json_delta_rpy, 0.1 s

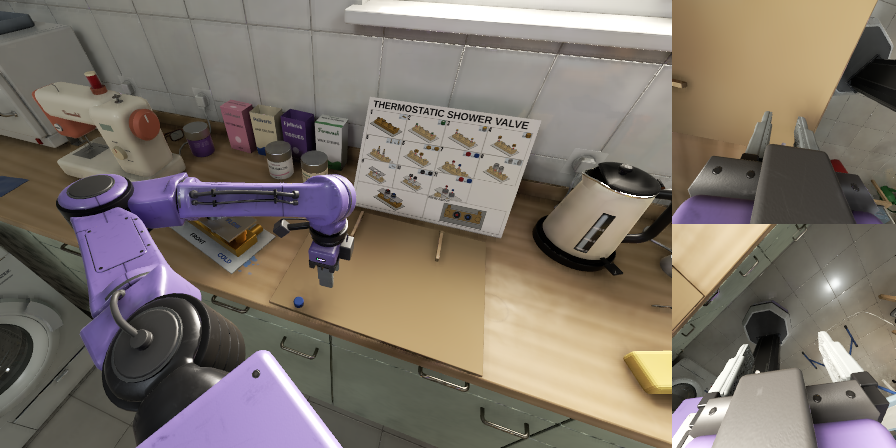R 354 -235 268, 0 0 -100, 0 -100 0, 94. L 346 342 74, 0 0 -100, -85 -52 0, 34. Base. Head 47 46. Camera 105 59 604, 47 51 -72, 74 -68 0

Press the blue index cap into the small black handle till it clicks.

{"base": {"forward": -7.9, "left": 0.0, "turn_left": 0.6}}
